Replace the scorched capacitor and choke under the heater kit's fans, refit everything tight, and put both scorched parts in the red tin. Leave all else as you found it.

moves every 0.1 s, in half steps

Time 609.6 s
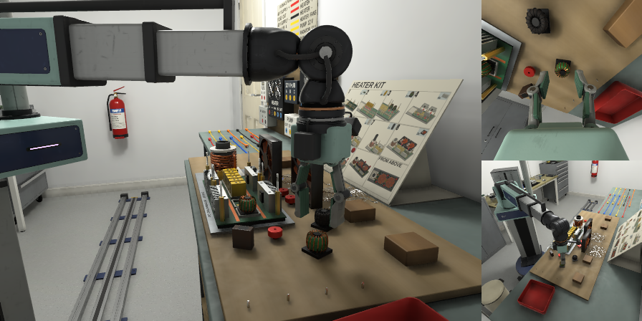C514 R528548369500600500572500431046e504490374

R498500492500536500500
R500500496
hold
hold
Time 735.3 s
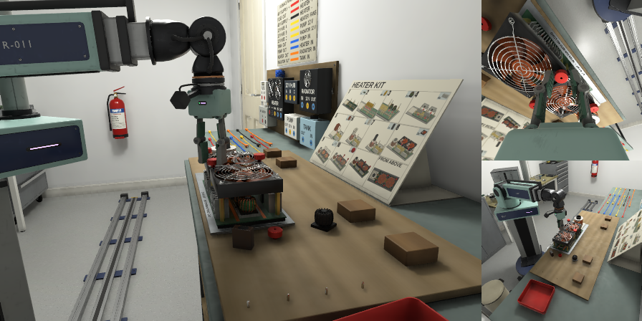C514 R485536417500600500406500535030e461480414

R500500500500338500500
R500500500500338500500
R500500500500338500500
R500500500500336500500
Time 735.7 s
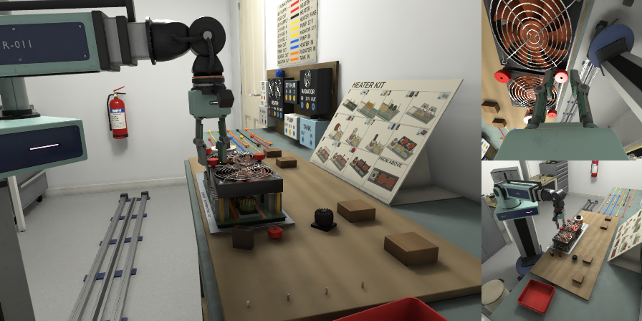C514 R485536417500600500414500449030e461480414

R500500500500336500500
R500500500500336500500
R500500500500338500500
R500500500500338500500
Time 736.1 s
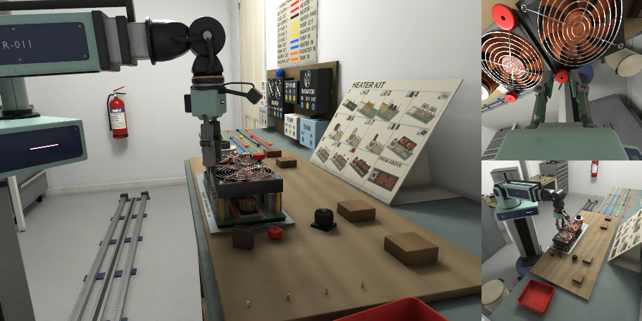C514 R485536417500600500487500401030e461480414

R500500500500338500500
R500500500500336500500
R500500500500336500500
R500500500500336500500
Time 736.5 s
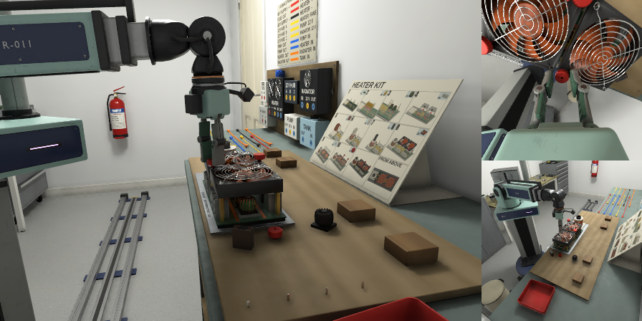C514 R485536417500600500569500428030e461480413

R500500500500338500500
R500500500500338500500
R500500500500338500500
R500500500500336500500
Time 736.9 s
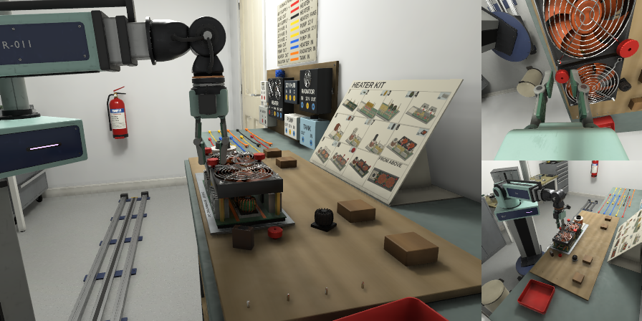C514 R485536417500600500600500497030e461480413

R500500500500336500500
R500500500500336500500
R500500500500338500500
R500500500500354500486
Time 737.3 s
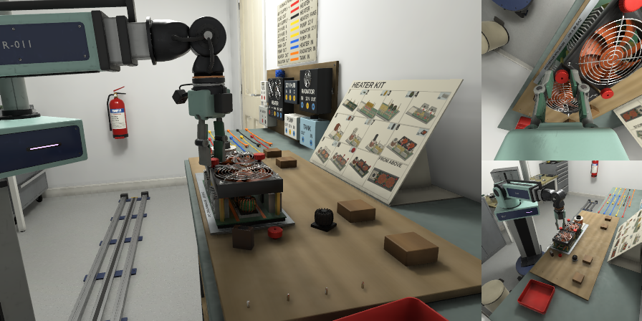C514 R485536417500600500555500583030e461480414

R500500500500436500500
R500500500500532498500
R500500500500608498500
R500500500500644500500
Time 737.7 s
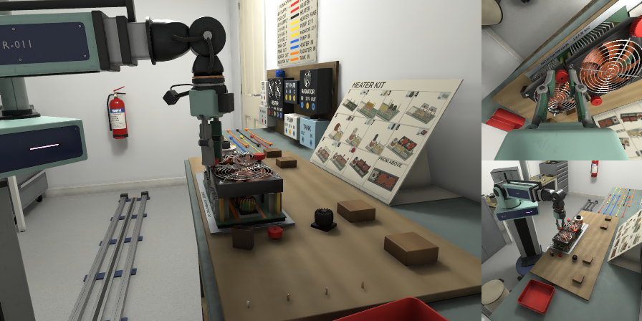C514 R485536417500600500548500587023e461480414

R500500500500658500500
R500500500500662500500
R500500500500662500500
R500500500500662500500
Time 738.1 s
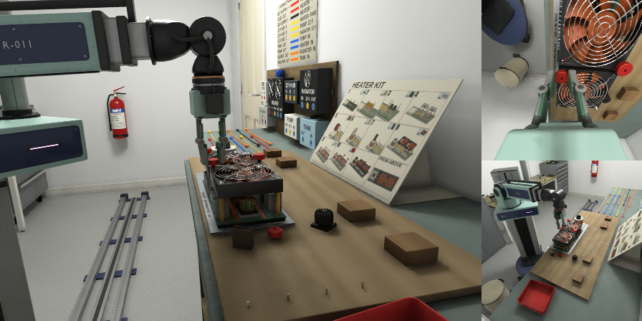C514 R486536417500600500598500519022e461480414

R500500500500662500500
R500500500500664500500
R500500500500664500500
R500500500500664500500
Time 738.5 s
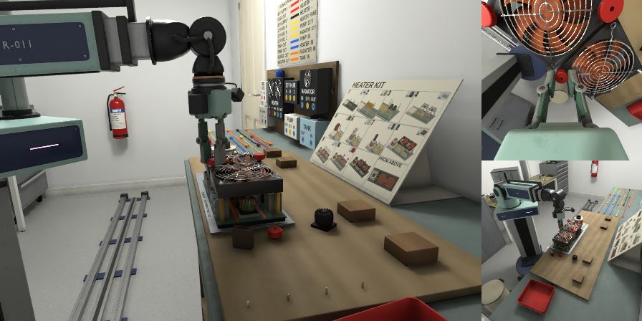C514 R486536417500600500576500435022e461480414

R498500500500662500500
R498500500500662500500
R498500500500662500500
R498500500500664500500
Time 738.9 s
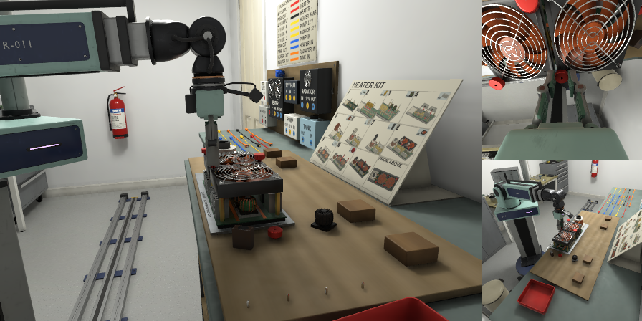C514 R486536417500600500509500400022e461480414

R500500500500664500500
R500500500500664500500
R500500500500664500500
R500500500500662500500
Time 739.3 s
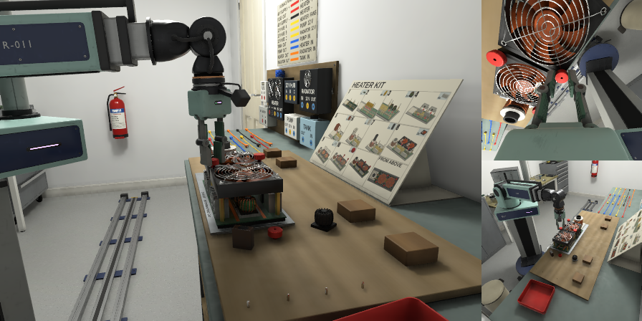C514 R486536417500600500420500440022e461480414

R500500500500662500500
R500500500500662500500
R500500500500664500500
R500500500500664500500
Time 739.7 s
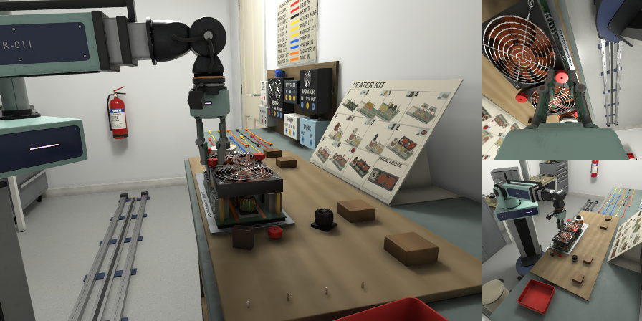C514 R486536417500600500401500514022e461480414

R500500500500664500500
R500500500500656500500
R500500500500614500500
hold
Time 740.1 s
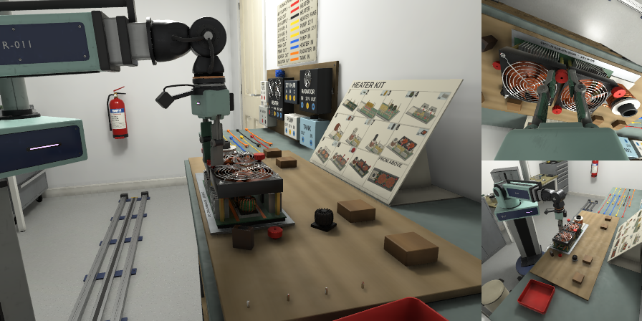C514 R486536417500600500447500585022e461480413

hold
hold
hold
hold
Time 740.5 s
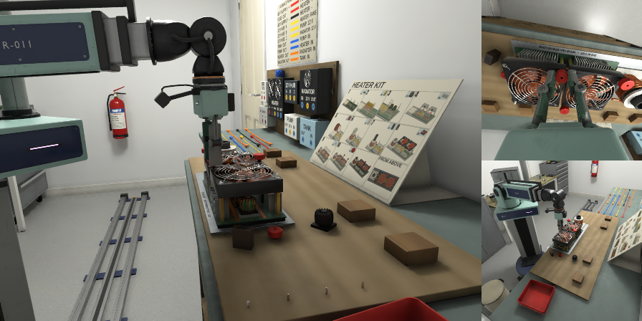C514 R486536417500600500464500593022e461480413

R500500500500452500510
R500500500500402500509
R500500500500362500500
R500500500500346500500
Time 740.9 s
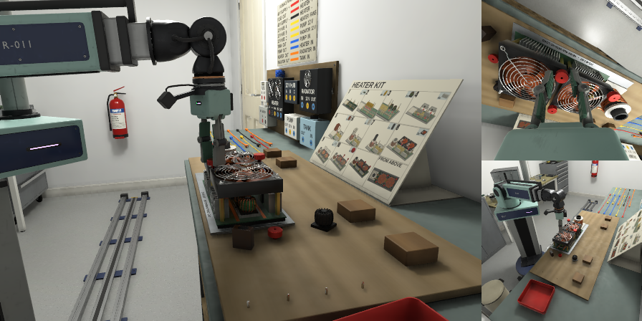C514 R486536417500600500430500572031e461480413

R500500500500340500500
R500500500500338500500
R500500500500336500500
R500500500500336500500
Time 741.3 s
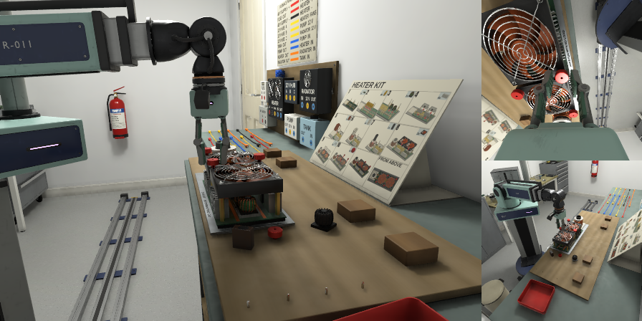C514 R486536417500600500400500503031e461480414

R500500500500336500500
R500500500500338500500
R500500500500338500500
R500500500500338500500
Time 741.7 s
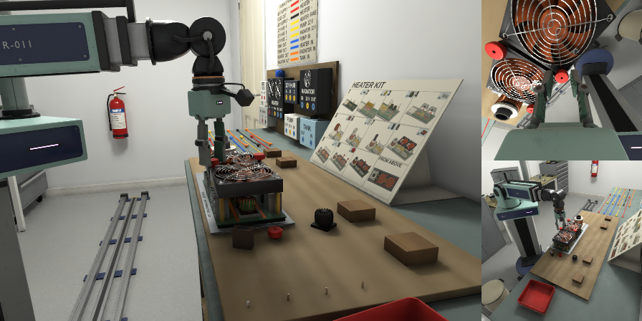C514 R486536417500600500445500417031e461480414

R500500500500336500500
R500500500500336500500
R500500500500336500500
R500500500500338500500
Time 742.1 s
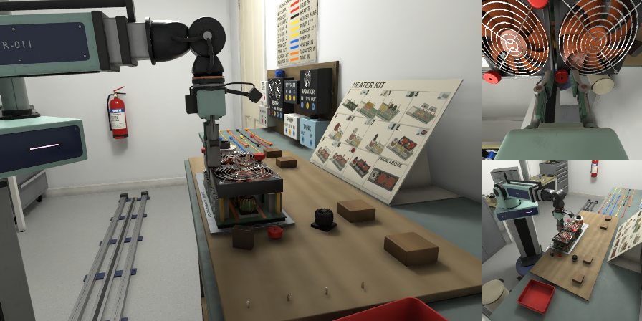C514 R486536417500600500520500402031e461480413

R500500500500338500500
R500500500500338500500
R500500500500336500500
R500500500500336500500
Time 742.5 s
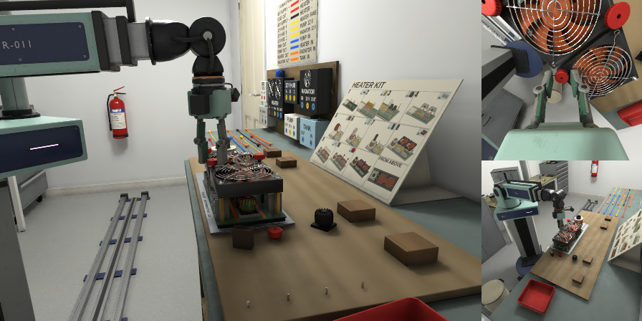C514 R486536417500600500594500465031e461480413

R500500500500336500500
R500500500500338500500
R500500500500338500500
R500500500500338500500
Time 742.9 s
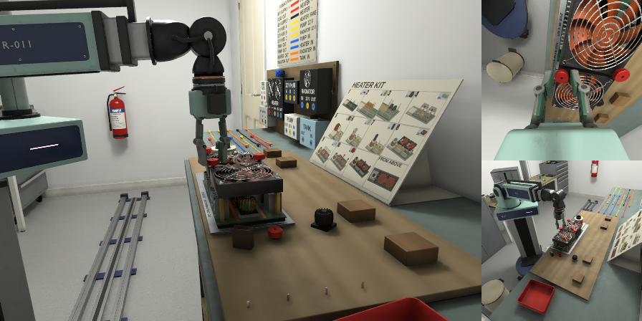C514 R486536417500600500591500541031e461480413

R500500500500336500500
R500500500500352498486
R500500500500436498500
R500500500500532500500
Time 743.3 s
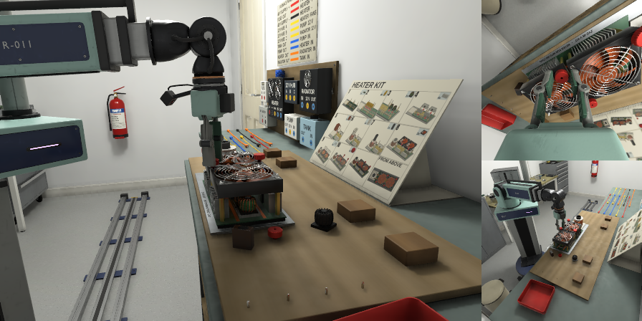C514 R486536417500600500527500596027e461480413

R500500500500608500500
R500500500500644500500
R500500500500658500500
R500500500500662500494
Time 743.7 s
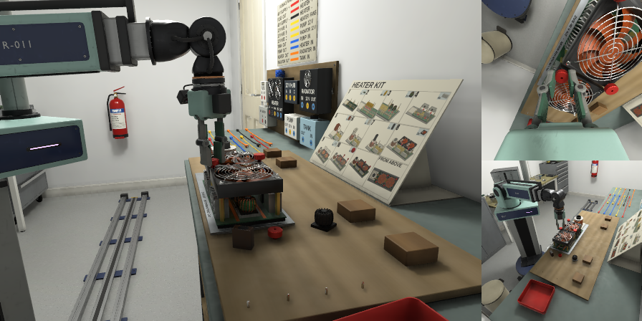C514 R486536417500600500580500560022e461480413

R500500500500664500500
R500500500500662500500
R500500500500662500500
R500500500500662500500
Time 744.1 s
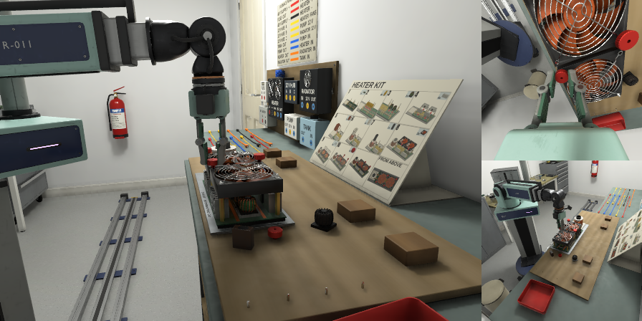C514 R486536417500600500597500475022e461480413

R500500500500664500500
R500500500500664500500
R500500500500664500500
R500500500500664500500
